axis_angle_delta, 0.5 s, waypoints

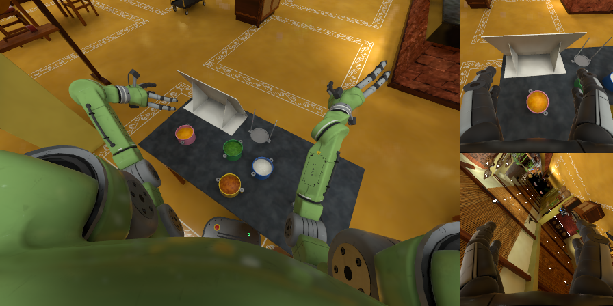R 650 -319 1261, 92 -39 11, 32 55 -77, 126, tips 18 -74 147, 18 74 147, -18 74 147, -18 -74 147. L 571 407 1135, 71 -41 -57, -50 -86 0, 126, tips 18 74 147, 18 -74 147, -18 -74 147, -18 74 147. Base. Camera 97 14 1604, 47 9 -88, 19 -98 0

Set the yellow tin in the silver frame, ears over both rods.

right position: -0.3 8.7 8.0; rotation: -0.98 -0.18 0.11 45.5; thumb: 0.0 0.0 0.0; index: 0.0 0.0 0.0; middle: 0.0 0.0 0.0; ring: 0.0 0.0 0.0
left position: 0.0 0.0 0.0; index: 0.0 0.0 0.0; middle: 0.0 0.0 0.0; ring: 0.0 0.0 0.0
base: 0.0 0.0 0.0
